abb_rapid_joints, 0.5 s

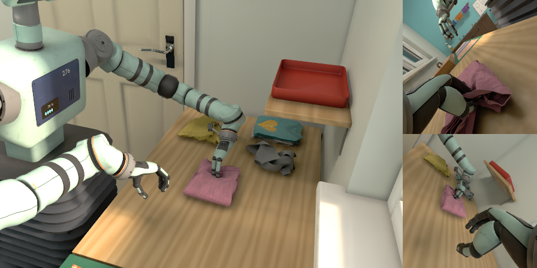R joints 70 66 -76 136 48 -58 68, 413 -84 143, 18 7 -98, 63 75 17, 33, tips 12 17 104, 18 63 105, 3 63 105. L joints 43 44 -34 71 125 -85 -54, 514 201 16, 0 -18 -98, 0 98 -18, 2, tips 14 -36 101, 17 -49 103, 4 -52 103. Torso joints 227. Base. Camera 719 -689 723, -24 82 -52, 95 30 2
T_ROB_R: MoveAbsJ [69.9,66.1,-76.0,135.9,48.3,-57.6,68.2], vmax, fine, tool0;
T_ROB_R: g_MoveTo 33.3;
T_ROB_R: Set_thumb [12.1,16.6,104.3];
T_ROB_R: Set_index [17.9,62.5,105.4];
T_ROB_R: Set_middle [3.2,62.5,105.3];
T_ROB_L: MoveAbsJ [43.1,43.6,-33.6,71.4,125.0,-85.0,-54.2], vmax, fine, tool0;
T_ROB_L: g_MoveTo 1.9;
T_ROB_L: Set_thumb [13.8,-36.2,100.9];
T_ROB_L: Set_index [17.4,-49.4,103.4];
T_ROB_L: Set_middle [3.8,-52.0,103.0];
Set_torso [227.0];
Set_base [0.0,0.0,0.0];

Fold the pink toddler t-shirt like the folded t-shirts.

T_ROB_R: MoveAbsJ [69.9,66.1,-76.0,135.8,48.3,-57.6,68.1], vmax, fine, tool0;
T_ROB_R: g_MoveTo 33.4;
T_ROB_R: Set_thumb [12.3,16.4,104.3];
T_ROB_R: Set_index [17.9,62.6,105.4];
T_ROB_R: Set_middle [3.2,62.6,105.2];
T_ROB_L: MoveAbsJ [43.2,43.0,-33.9,71.7,124.3,-84.5,-53.8], vmax, fine, tool0;
T_ROB_L: g_MoveTo 0.0;
T_ROB_L: Set_thumb [14.9,-44.6,98.6];
T_ROB_L: Set_index [16.7,-40.6,101.2];
T_ROB_L: Set_middle [3.8,-47.3,103.3];
Set_base [0.0,-0.1,0.0];
